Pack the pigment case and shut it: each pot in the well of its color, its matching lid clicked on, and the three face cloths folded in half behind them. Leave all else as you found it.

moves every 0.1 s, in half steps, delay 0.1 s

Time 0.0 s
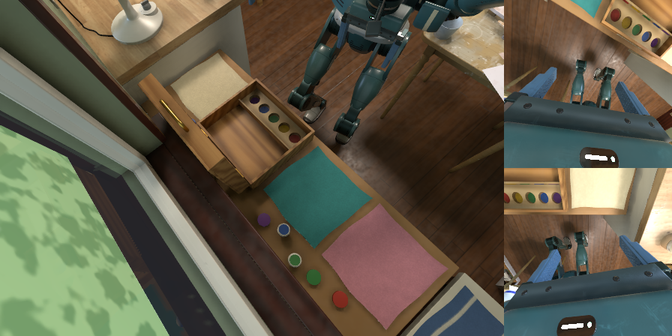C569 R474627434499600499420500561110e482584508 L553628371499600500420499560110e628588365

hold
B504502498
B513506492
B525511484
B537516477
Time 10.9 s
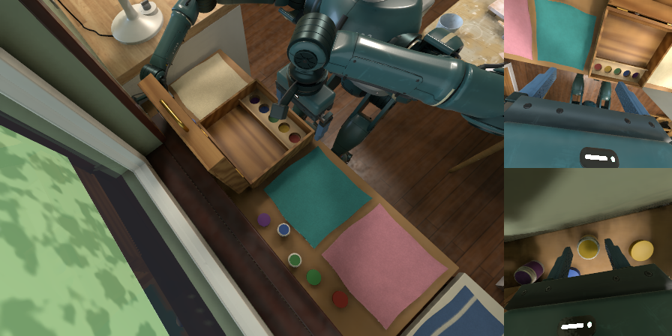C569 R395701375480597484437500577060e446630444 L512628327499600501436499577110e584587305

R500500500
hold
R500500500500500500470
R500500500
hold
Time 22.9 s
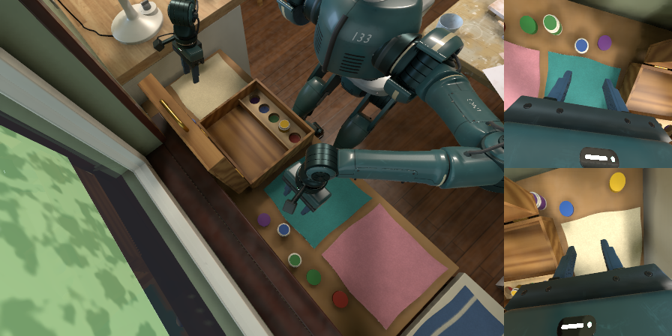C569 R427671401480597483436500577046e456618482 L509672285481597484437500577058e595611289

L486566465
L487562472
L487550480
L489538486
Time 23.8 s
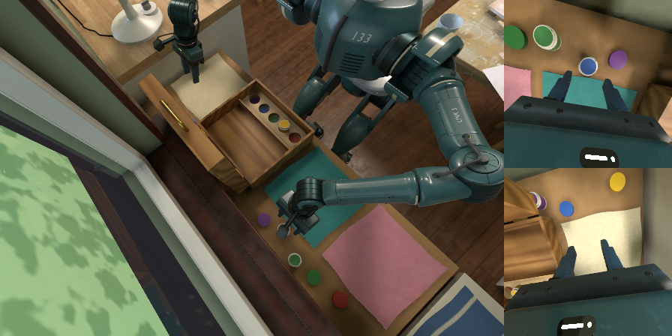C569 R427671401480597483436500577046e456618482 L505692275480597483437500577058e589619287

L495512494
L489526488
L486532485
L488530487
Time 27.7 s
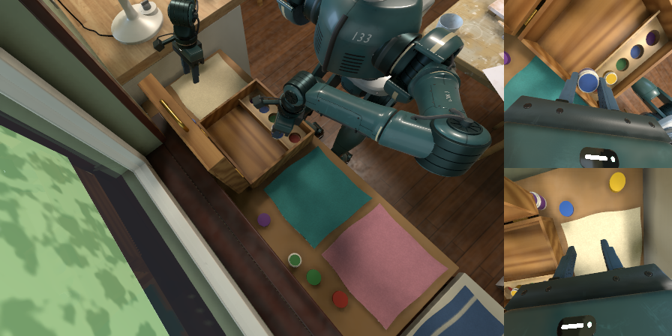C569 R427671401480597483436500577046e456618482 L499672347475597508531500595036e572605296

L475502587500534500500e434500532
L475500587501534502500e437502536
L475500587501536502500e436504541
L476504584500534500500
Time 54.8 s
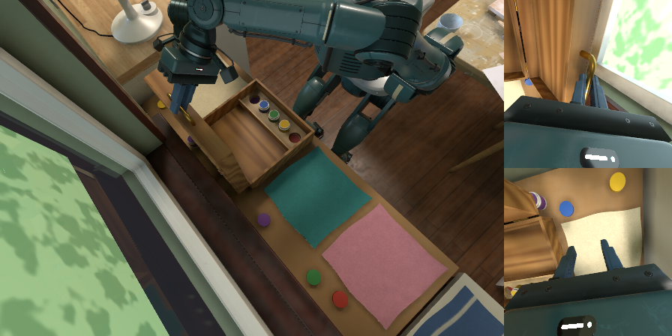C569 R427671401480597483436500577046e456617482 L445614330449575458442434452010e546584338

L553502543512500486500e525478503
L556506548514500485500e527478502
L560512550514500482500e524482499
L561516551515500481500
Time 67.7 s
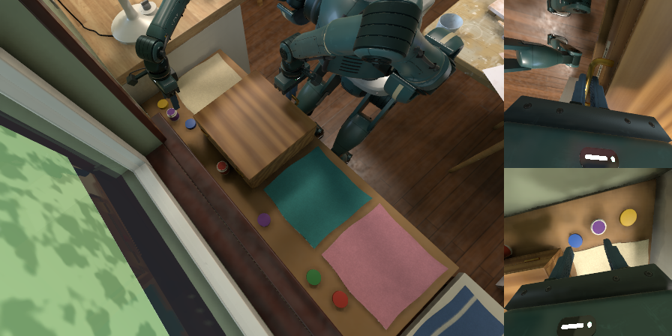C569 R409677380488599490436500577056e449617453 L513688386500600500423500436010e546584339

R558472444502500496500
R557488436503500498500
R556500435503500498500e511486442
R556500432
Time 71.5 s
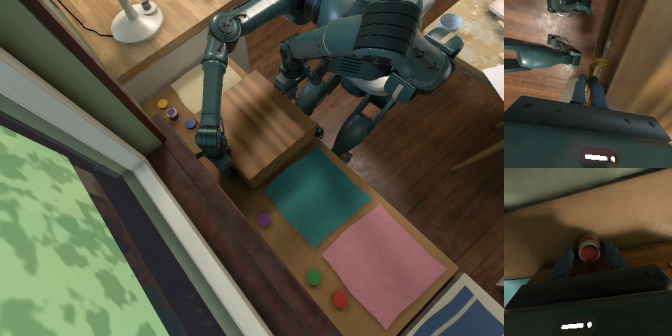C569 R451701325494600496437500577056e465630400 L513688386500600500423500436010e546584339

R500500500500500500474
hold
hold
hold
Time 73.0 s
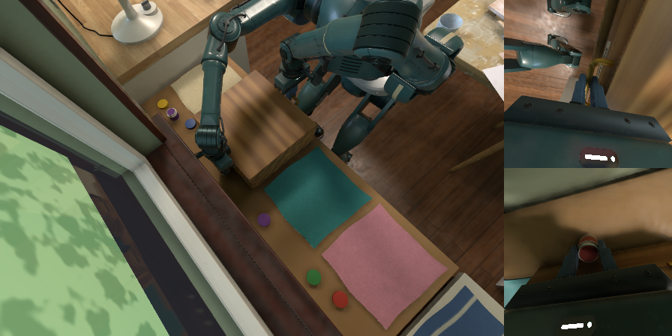C569 R450700325494600496437500577036e465629400 L513688386500600500423500436010e546584339

R482484519
R471492532e480484530
R463498543e473486538
R457500550e471490545
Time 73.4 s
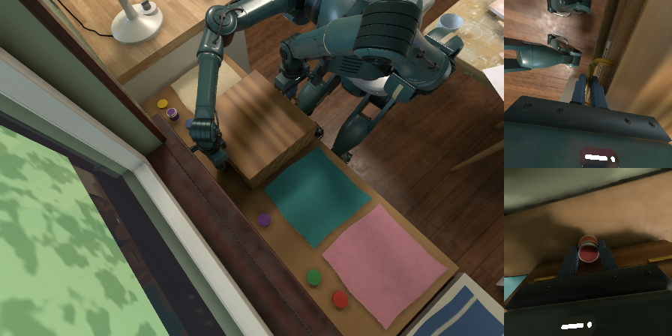C569 R447696329494600495437500577036e462626404 L513688386500600500423500436010e546584339

R455500554e471492547
R454500555502500499500e473496551 L500498500500504500500
R452498556e476494551
R454498555e478496547
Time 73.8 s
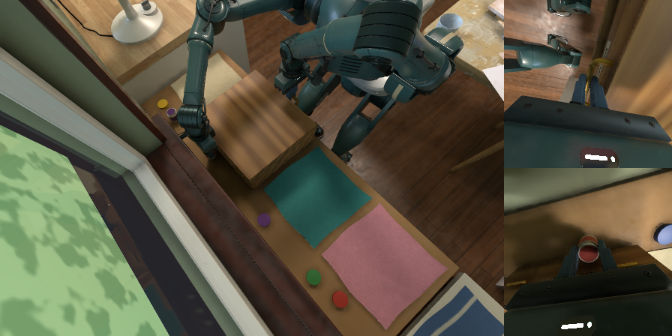C569 R437696341494600496436500577036e456625414 L513688386500600500423500436010e546584339

R454498555e481496547
R454498555e482498546
R454494555e485496546
R455486554e488492547
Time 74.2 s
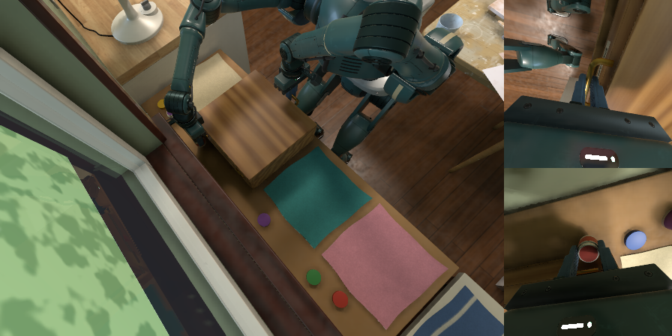C569 R427696353494600496437500577036e451624425 L513688386500600500423500436010e546584339

R459478551e491490547
R459472551e493488543
R461470552e494490545
R471470557500504500500e495486549
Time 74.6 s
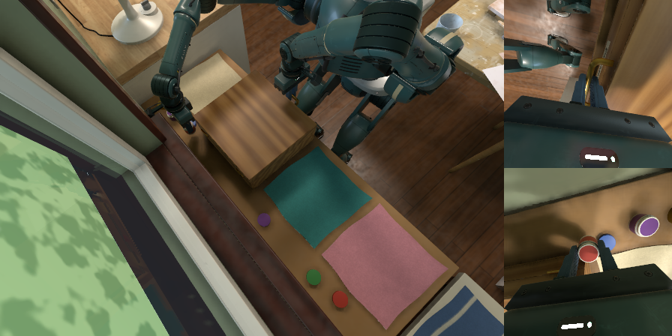C569 R418692365494600496436500577036e449622435 L513688386500600500423500436010e546584339

R483470560500508500500e497482555
R502468562502512499500e500478560
R516468561502516499500
R523470560500518500500
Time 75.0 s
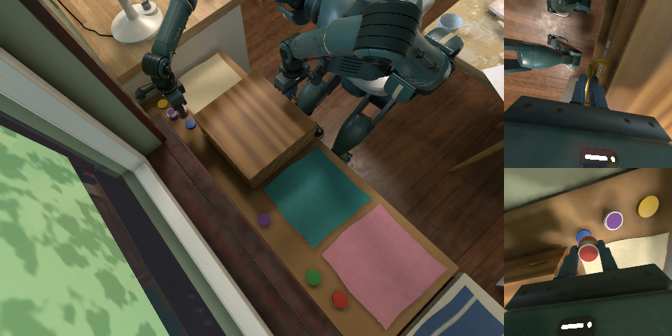C569 R414685378494600496441500580036e448618447 L513688386500600500423500436010e546584339

R524472562500516500500
R524472562502516499500
R524472557502516499500
R519476548500514500500
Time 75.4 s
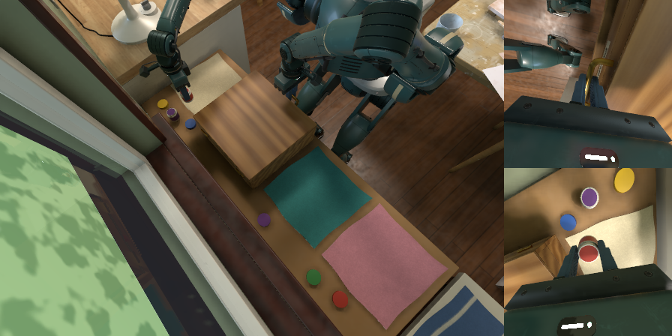C569 R420679391494600497451500587036e450615462 L513688386500600500423500436010e546584339

R515482536500510500500
R509492521502506499500
R502498506
hold
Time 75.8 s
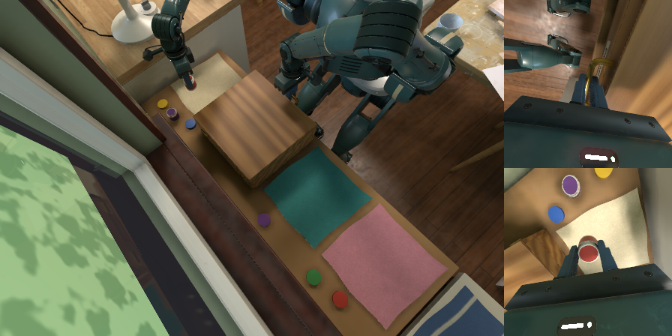C569 R423675399493600497458500591036e452615470 L513688386500600500423500436010e546584339

hold
L500490500
L499480498498502501500
L499472498
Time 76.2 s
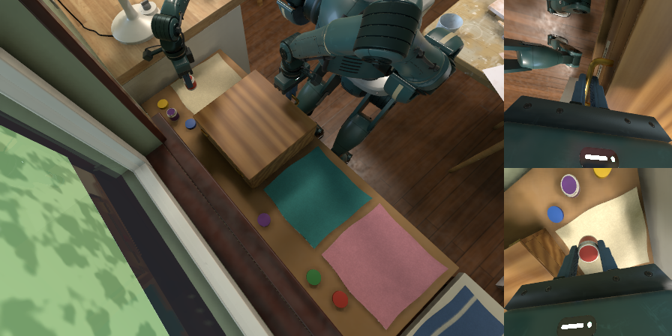C569 R423675399494600498459500591036e452615470 L513688386501600500423500436010e546584339

L498468497500502503500
L495462496500502503500
L494456495498502504500
L492452493498502504500
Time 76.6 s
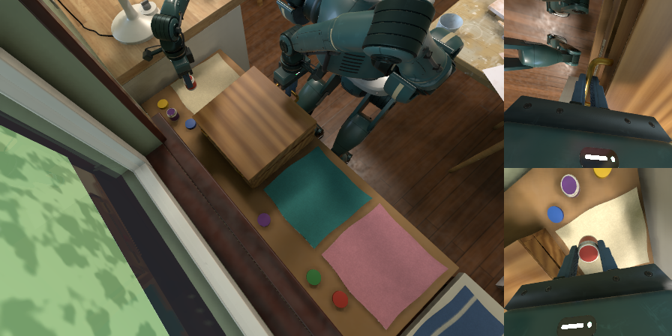C569 R423675399494600498459500591036e452615470 L512681385499600499423499436010e549582337

L491448492498502504500
L487444490498502504500
L485442486498502504500
L481440485498502504500
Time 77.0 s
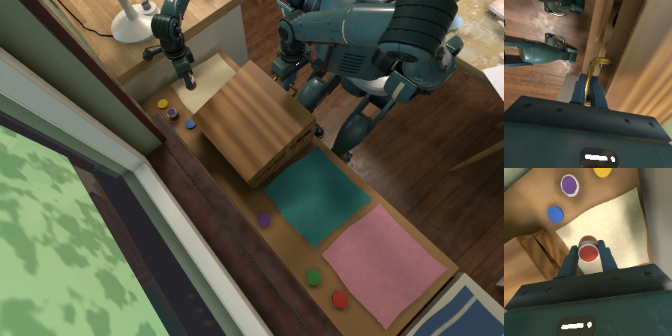C569 R423675399494600498459500591036e452615470 L510670384497600497423496436010e555579334

L478438481498502504500
L473436478496502505500e523488497
L471436475496502505500
L467438473496502505500
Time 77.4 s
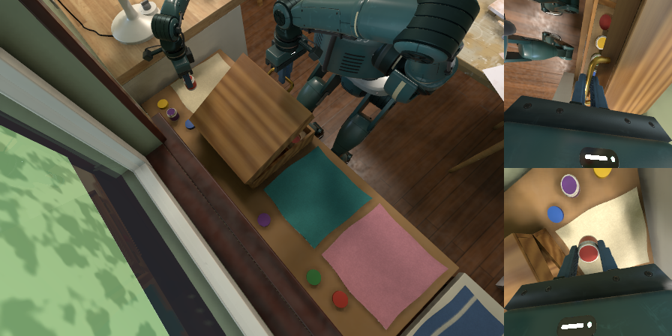C569 R423675399494600498459500591036e452615470 L506656380495600496423493437010e560577332

L463440471495502506500
L458440464493502510500
L453442461491502512500
L449444459490502513500
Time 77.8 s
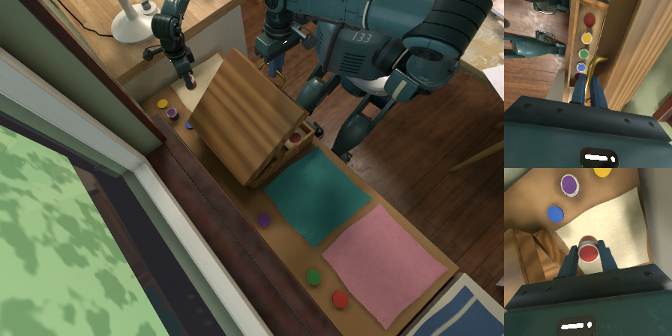C569 R423675399494600497459500591036e452615470 L498642374491599492423488437010e562576332

L447448457488502514500e502492513
L445452454489502516500
L442456454488502514500
L440460450490502513500
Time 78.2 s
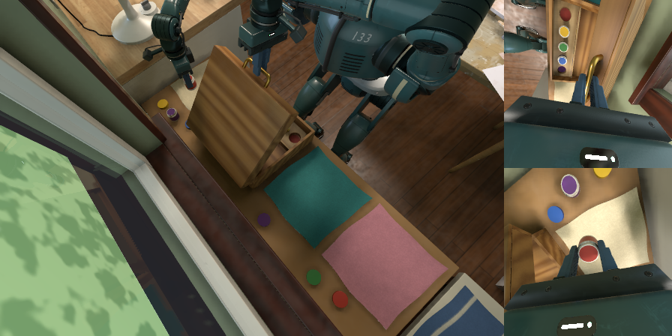C569 R423675399494600497459500591036e452615470 L488630365482597485425476438010e562574334

L440464450490502513500
L440468450488502514500
L440472450488502514500
L440474450486502515500e481506515
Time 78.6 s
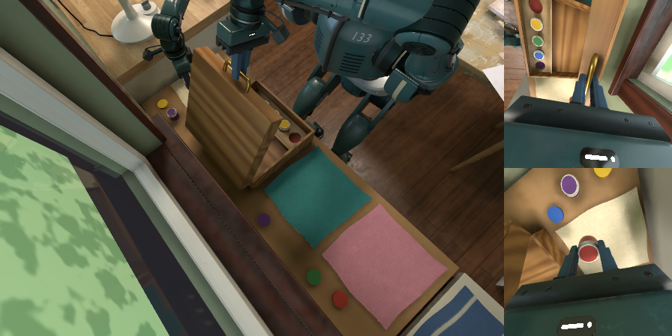C569 R423675399494600498459500591036e452615470 L475621355473594478428465441010e559576335

L441478452486502515500
L443482455486502515500
L445486457488502517500
L447490457488502517500
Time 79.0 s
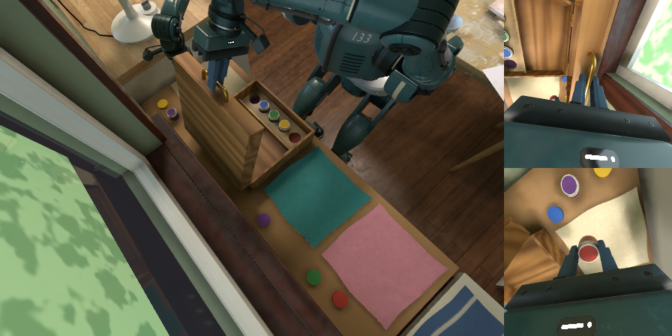C569 R423675399494600498459500591036e452615470 L463616344463588469432452445010e554578337

L450492460488502514500
L454496462490502513500
L456498465490502513500
L460500467490500510500
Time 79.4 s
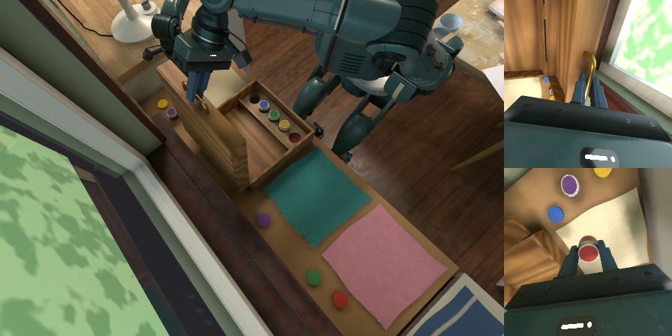C569 R423675399494600498459500591036e452615470 L452614335454580463438440449010e550581337

L463502471492500509500
L468502474493502510500
L473504478493500508500
L480502483495498506500
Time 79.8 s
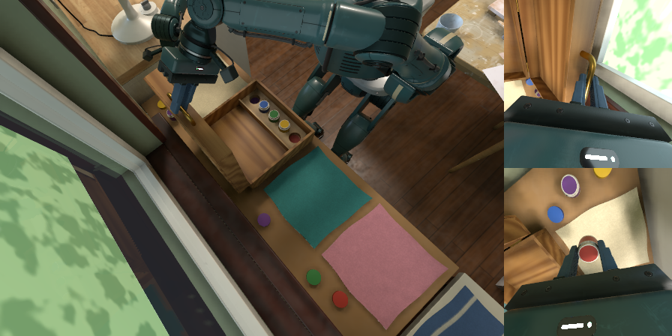C569 R423675399494600498459500591036e452615470 L443614329448574458443433453010e546585338

L483502488496498505500
L490500493
L496500498498500501500
hold
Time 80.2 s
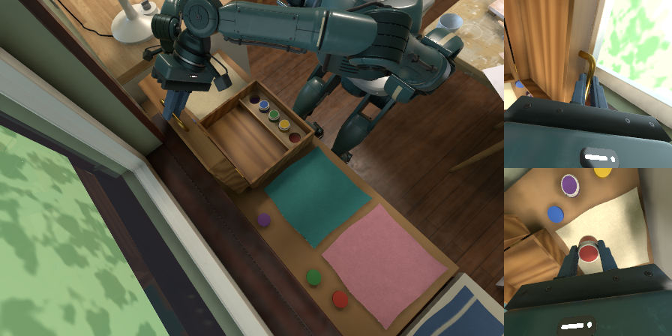C569 R423675399494600498459500591036e452615470 L440615326446571455445430455010e543587338

hold
L498500501500500500512
hold
hold
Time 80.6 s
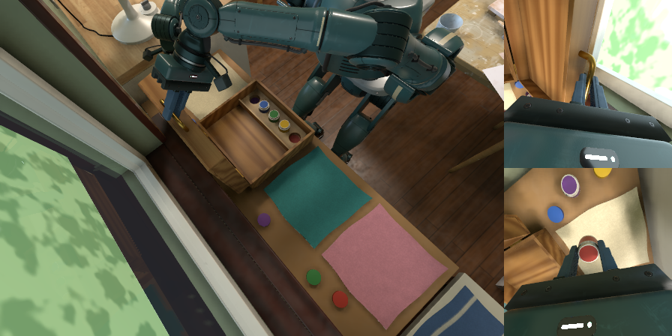C569 R423675399494600498459500591036e452615470 L440615326445571455445429455013e543587338

hold
L502500499
hold
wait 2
L508488507
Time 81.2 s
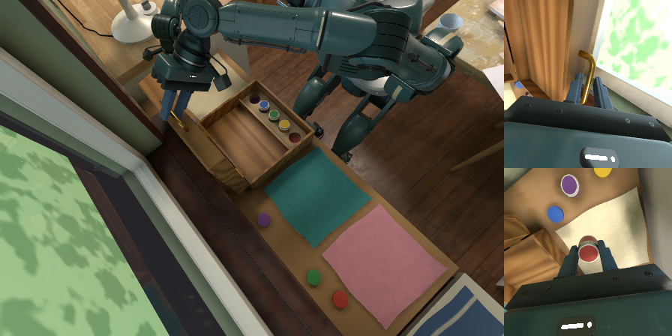C569 R423675399494600498459500591036e452615470 L440615326446571455445429455022e543587338

L518476514
L525470519e521474511
L526470518
L529472515
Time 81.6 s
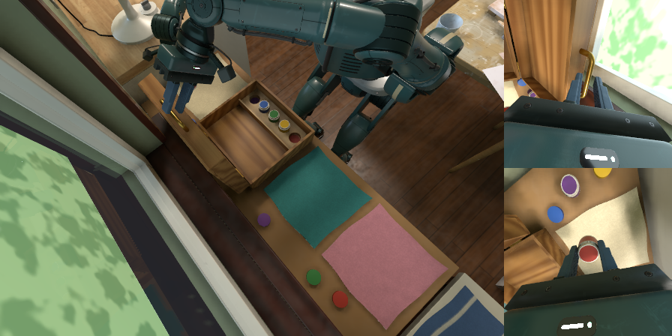C569 R423675399494600498459500591036e452615470 L443611328445571455445429455022e546583339

L536478511500502497500
L546488495500508493500
L557502482498514487500
L566514468498518484500
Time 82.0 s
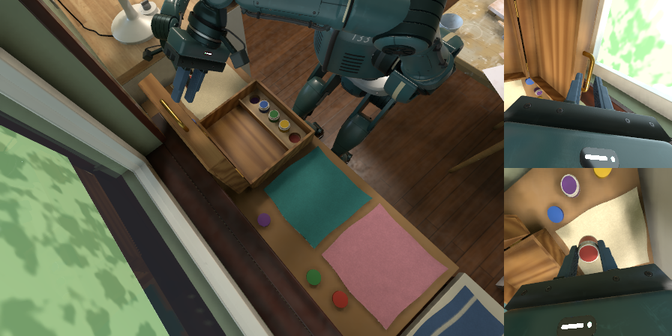C569 R423675399494600497459500591036e452615470 L451606330446572456442430457022e553578337

L573520460498520481500
L576524455497520480500
L577526456497520480500
L577524456498522481500
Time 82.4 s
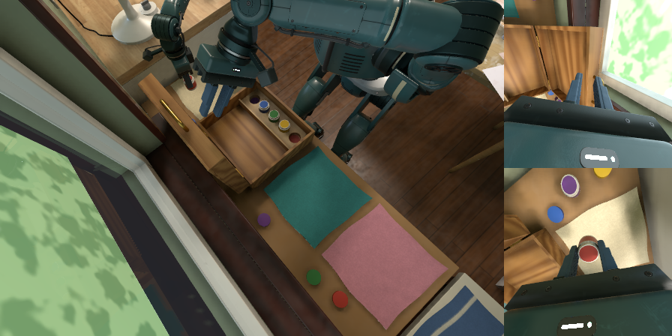C569 R423675399494600497459500591036e452615470 L466610321450578462428438468022e567577325

L577524456498522481500e565510453
L576524455497520480500
L576524455495520481500
L575528453497520480500
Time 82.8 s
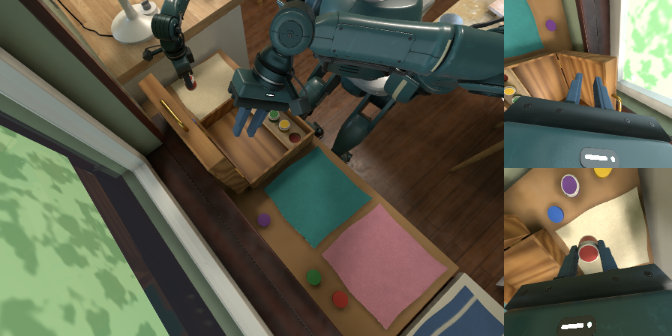C569 R423675399494600497458500591036e452615470 L483615311455583467416448482022e581579314

L574530452497520480500
L571534451497522480500e551526469
L567540449497522480500e548528471
L561544448498524481500e543534470
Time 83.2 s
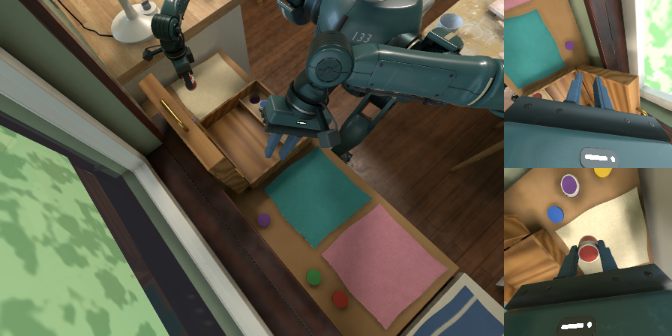C569 R423675399494600497459500591036e452615470 L499622301463588472408461498022e593585305

L556548448498524481500
L550554447498526484500
L545558446499526486500
L539562445501526484500
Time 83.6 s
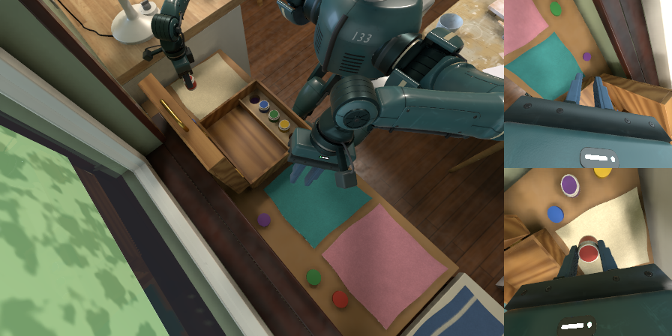C569 R423675399494600497459500591036e452615470 L511632289470592476405473516022e602593299

L536564448501526484500
L535566446499526486500
L533566445499526486500
L530564444499526486500
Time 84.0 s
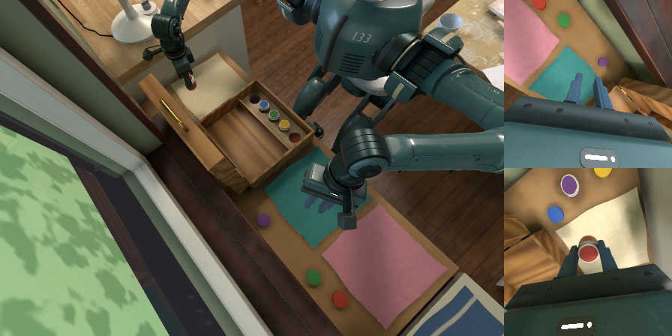C569 R423675399494600497459500591036e452615470 L519646277476595482408484535022e607603294

L530564447499526486500
L532566446499526486500
L529568445499526486500
L523570447499524488500e495544484
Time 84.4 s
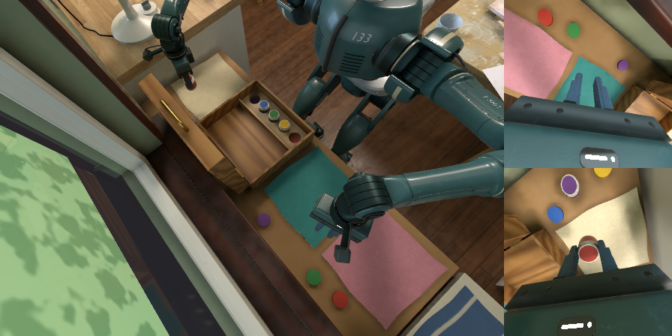C569 R423675399494600497459500591036e452615470 L526661265483597485416493553022e609611290

L516570448499520488500e488544484
L509574448500512493500e483534488
L498574454e478522491
L493572458
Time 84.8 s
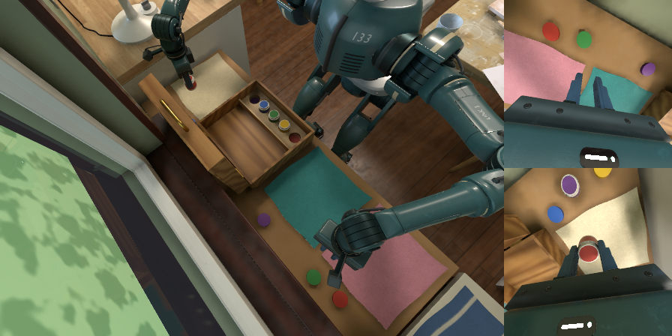C569 R423675399494600498459500591036e452615470 L529677253489599487424500565022e606619287

L489566463
L490554470
L493540478
L496520488
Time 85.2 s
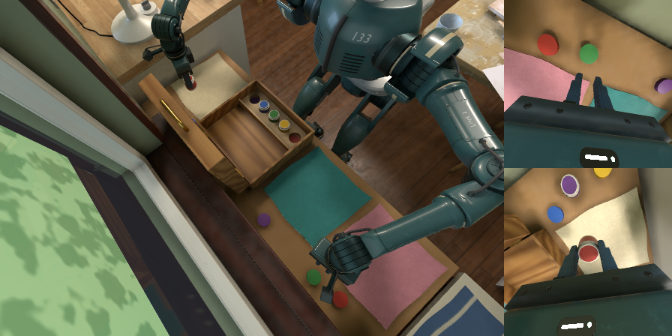C569 R423675399494600498459500591036e452615470 L527691245489599487424500565022e600624286

L498506497
hold
hold
hold
R519498495500490500500
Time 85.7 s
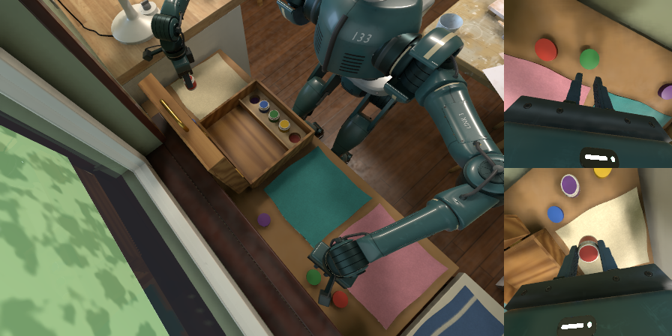C569 R423675399494600498459500591036e452615470 L527694243489598487424500565022e599625285

R537496489500480500500e505490506
R552494486500474500500e504488502
R560494482499470498500e503492500
R564494482499468498500
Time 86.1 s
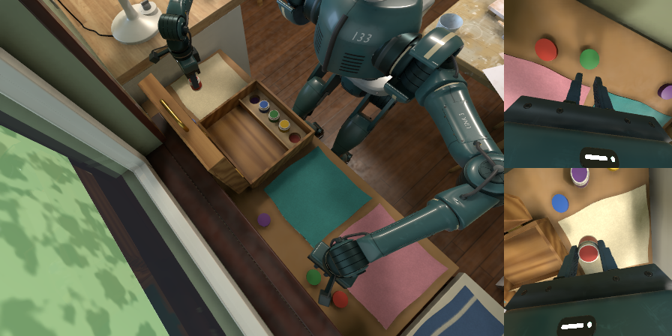C569 R430674397494600497447499585036e453613471 L527694243489598487424500565022e599625285

R564492482500466500500
R564492482500466500500
R564494482499466498500
R563496480500466497500
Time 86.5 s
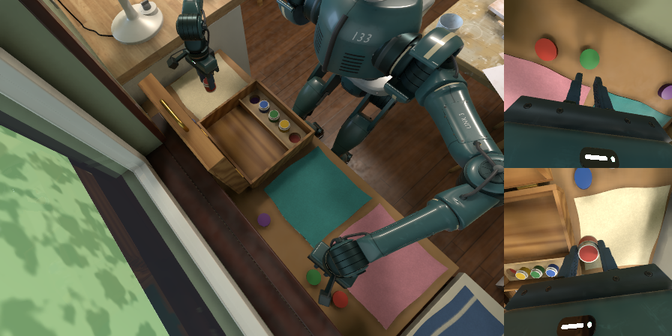C569 R444673393495600495428499569036e453612470 L527694243489598487424500565022e599625285

R563496480502466499500e500484477
R563496477500466500500e502482476
R562496476499468498500
R562496473499468498500
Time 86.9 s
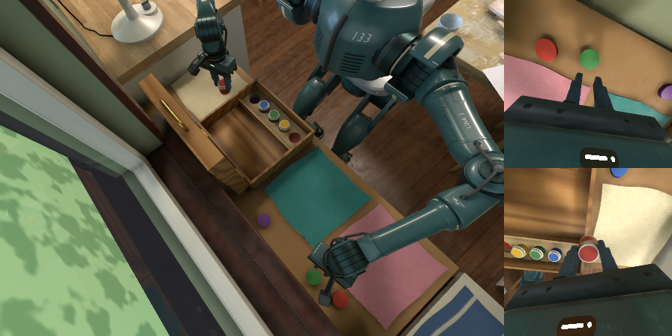C569 R457672388496600494412499548036e453609466 L527694243489598487424500565022e599625285

R563496470500466500500
R563498467500466500500
R563500464500466497500e503484448
R562500463499466498500e506484442
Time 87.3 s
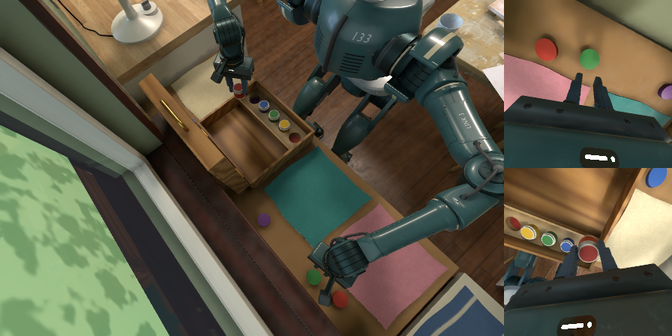C569 R471671382498600493403499525036e453607457 L527694243489598487424500565022e599625285

R563500460500466500500e507486440
R561502458500468500500e509490436
R560502457499468498500e512494436
R560500457499466498500e513496435
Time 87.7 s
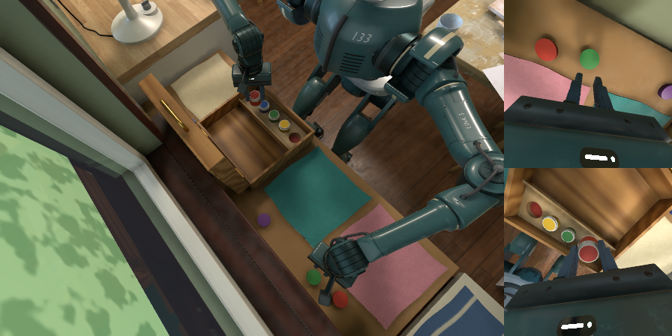C569 R485672373500600493400500500036e454604443 L527694243489598487424500565022e599625285

R560500457500466500500e515498434
R561502458500466500500e519498433
R561502458499466498500e522502436
R560502457499468498500e523504437
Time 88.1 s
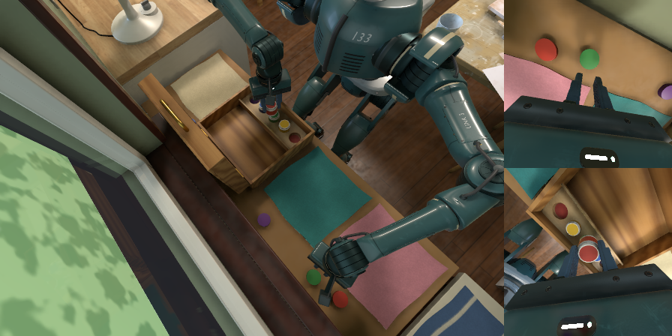C569 R498672363501600494403500474036e458603429 L527694243489598487424500565022e599625285

R557506459499468498500e526508438
R552518463500470500500e525510443
R546530468500476500500
R533550477500486500500
